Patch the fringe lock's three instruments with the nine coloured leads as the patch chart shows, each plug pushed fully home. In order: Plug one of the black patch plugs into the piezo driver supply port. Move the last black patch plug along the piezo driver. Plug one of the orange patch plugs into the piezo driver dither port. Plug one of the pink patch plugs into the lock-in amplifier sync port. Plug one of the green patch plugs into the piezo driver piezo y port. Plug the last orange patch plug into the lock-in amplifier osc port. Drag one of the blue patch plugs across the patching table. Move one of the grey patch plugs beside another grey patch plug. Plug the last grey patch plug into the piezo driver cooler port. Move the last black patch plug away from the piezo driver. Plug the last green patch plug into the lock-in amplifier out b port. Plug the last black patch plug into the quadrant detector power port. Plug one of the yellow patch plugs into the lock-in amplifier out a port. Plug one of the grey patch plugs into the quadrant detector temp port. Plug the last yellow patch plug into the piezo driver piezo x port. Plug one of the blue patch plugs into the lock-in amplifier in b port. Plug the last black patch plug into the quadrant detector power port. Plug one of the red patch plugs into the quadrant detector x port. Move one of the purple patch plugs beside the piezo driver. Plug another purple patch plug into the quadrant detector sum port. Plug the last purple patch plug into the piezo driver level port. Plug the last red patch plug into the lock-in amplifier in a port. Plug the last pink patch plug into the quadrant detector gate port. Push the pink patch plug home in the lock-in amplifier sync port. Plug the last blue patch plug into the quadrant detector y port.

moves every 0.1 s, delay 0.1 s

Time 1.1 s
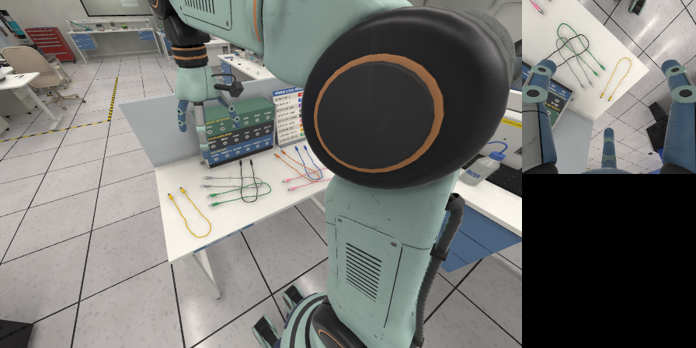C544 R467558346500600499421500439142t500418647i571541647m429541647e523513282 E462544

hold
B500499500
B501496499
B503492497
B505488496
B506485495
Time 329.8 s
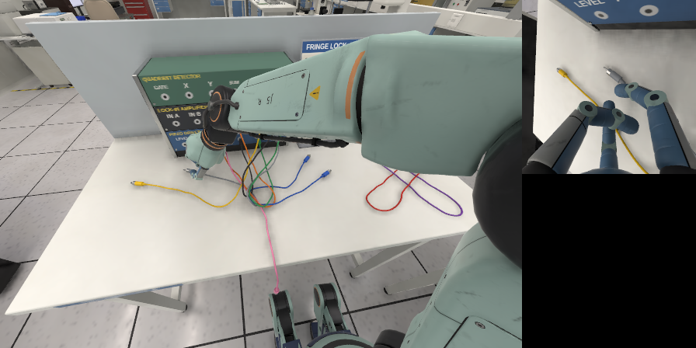C549 R451591336442579521577561482026t500529608i515509646m485509646e541512261 E491549

R500500500
hold
R499501501
R495506505501499499500
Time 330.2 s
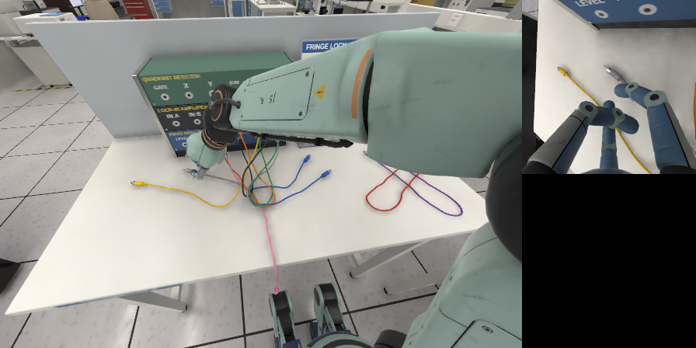C549 R451591336442579521577561482026t500529608i515509646m485509646e541512261 E491549

R490512509503498499500
R487518512504498499500
R488520512504498499500
R492519507502498499500
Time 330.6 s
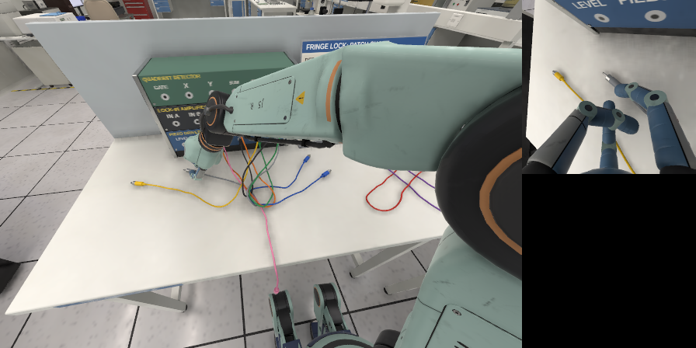C549 R447597340443579523579560487026t500529608i515509646m485509646e536515266 E491549

R496516503
R499509501
Rm498503502
Rm496507504
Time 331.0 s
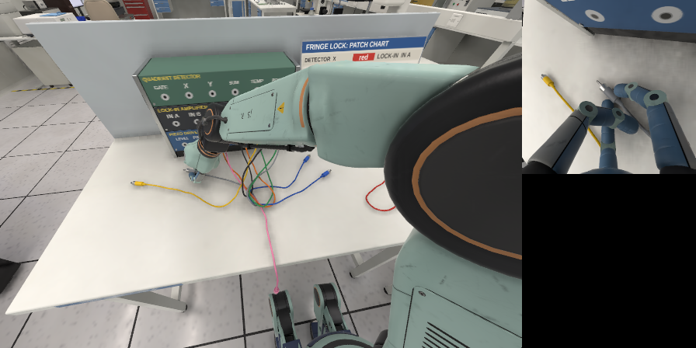C549 R445601342443579523579560489024t500529608i515507646m487505645e535516268 E491549

Ri500503502m495511505
Ri491497500m509501501
Ri484492491m518496491
Ri485493491
Ri487496492m514499492
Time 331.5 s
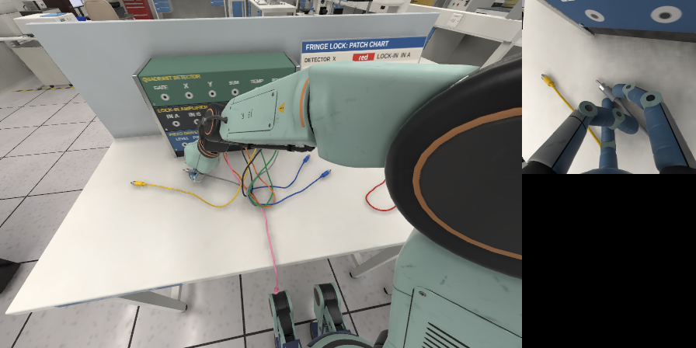C549 R446601341443579523579560489019t500529608i513504646m490503645e535517268 E491549

Ri486499493m512502494
Rm511503495
Ri486500493
hold
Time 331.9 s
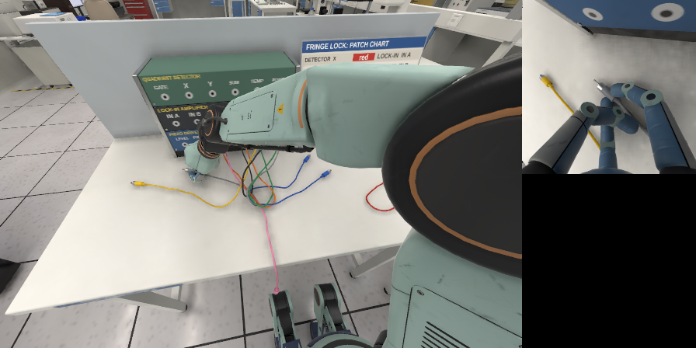C549 R445602342443579523579560488019t500529608i513504645m490502644e535517268 E491549

hold
hold
R500499499
R500497498
